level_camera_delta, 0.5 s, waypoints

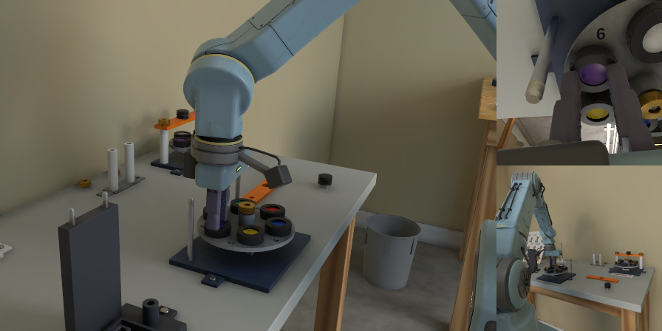R -31 297 640, -1 100 1, 30 -1 95, 21. Base. Camera 367, 2 32 95, 100 -5 0

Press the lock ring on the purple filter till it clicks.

R512491492500500499500 B500500500
